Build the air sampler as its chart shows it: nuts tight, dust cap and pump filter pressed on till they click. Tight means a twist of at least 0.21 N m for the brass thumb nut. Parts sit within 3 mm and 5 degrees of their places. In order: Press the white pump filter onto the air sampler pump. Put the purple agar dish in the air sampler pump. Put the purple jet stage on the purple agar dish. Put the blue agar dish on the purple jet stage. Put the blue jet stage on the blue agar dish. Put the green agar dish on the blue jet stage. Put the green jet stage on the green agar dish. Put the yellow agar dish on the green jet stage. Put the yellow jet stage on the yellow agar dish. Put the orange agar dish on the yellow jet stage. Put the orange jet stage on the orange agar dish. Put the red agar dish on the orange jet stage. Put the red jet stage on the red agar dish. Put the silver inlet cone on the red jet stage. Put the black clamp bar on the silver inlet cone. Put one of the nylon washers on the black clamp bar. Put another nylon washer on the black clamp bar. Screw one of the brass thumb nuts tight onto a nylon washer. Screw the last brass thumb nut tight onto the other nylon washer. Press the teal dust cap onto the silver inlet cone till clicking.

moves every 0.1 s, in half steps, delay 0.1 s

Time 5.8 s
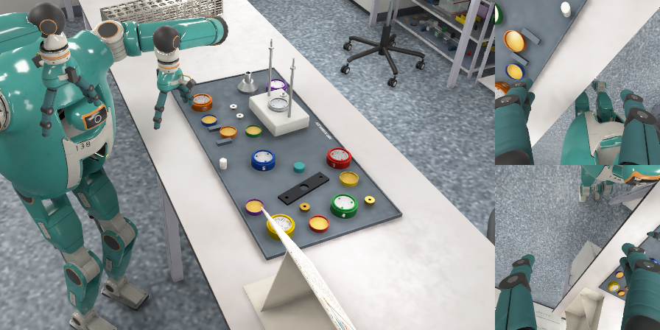C540 R393687515500600499553501585126t500425646i512574647m488574647e323646495 L442732581500600499446499416126t500575645i512426647m488426647e471698647

Le489440524
Le485438521
Le484442520
Le482444516
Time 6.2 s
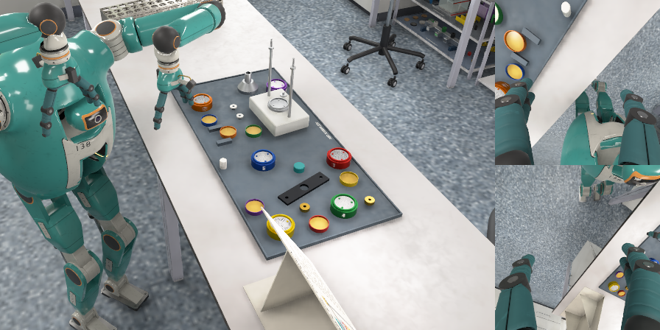C540 R393686515500600499553501585126t500425646i512574647m488574647e322646495 L442732581500600499446499416126t500575645i512426647m488426647e468685652

Le481446512
L497498499e481448512
Le479450508
Le476448508
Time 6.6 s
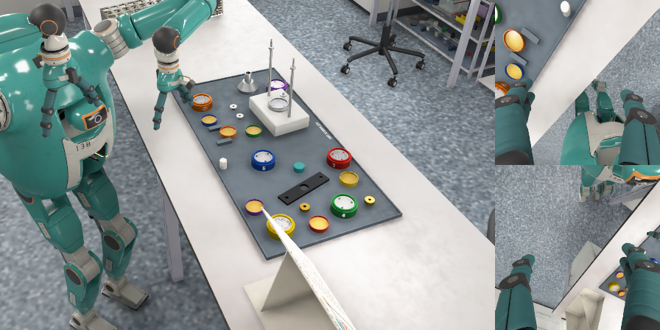C540 R393686515500600499553501585126t500425646i512574647m488574647e322646495 L442732581500600499446499416126t500575645i512426647m488426647e464674654

Le477452505
L500500500501500502500e477454500
Le475454501
Le479464501
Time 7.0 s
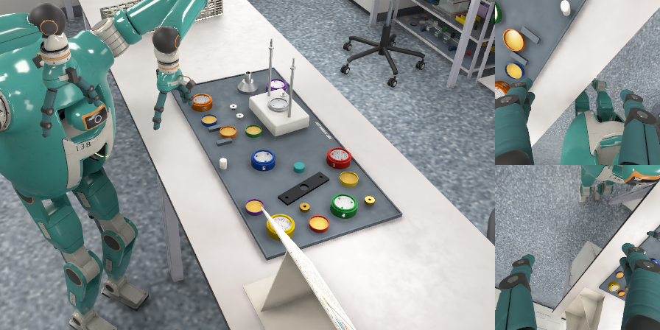C540 R393686515500600499553501585126t500425646i512574647m488574647e322646495 L442732581500600500446500416126t500575645i512426647m488426647e459663655

hold
hold
hold
L510508496t500494500i500506500m500506500
